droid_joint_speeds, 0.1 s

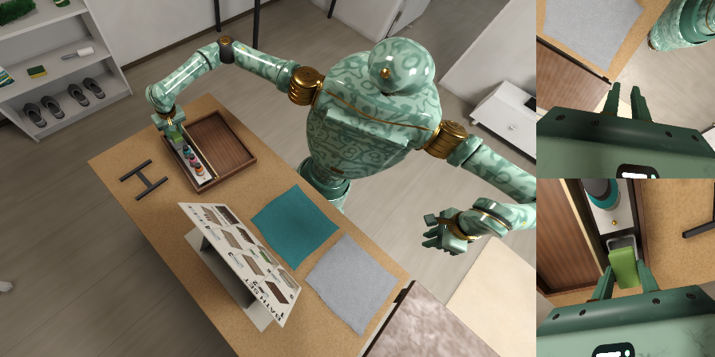R joints 98 102 -97 84 120 -95 -49, 313 -670 884, 1 0 -100, 86 -51 1, 39. L joints 119 65 -87 123 153 -128 15, 399 284 1052, 0 0 -100, -100 1 0, 20. Torso joints 265. Base. Camera 779 -144 1745, -46 -10 -88, -39 91 10

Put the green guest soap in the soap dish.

[-0.03, -0.02, -0.07, -0.02, -0.04, 0.13, -0.06, 0.70, 0.00, 0.00, 0.00, 0.00, 0.00, 0.00, 0.00, 0.82, 0.000, 0.000, 0.000, 0.00]
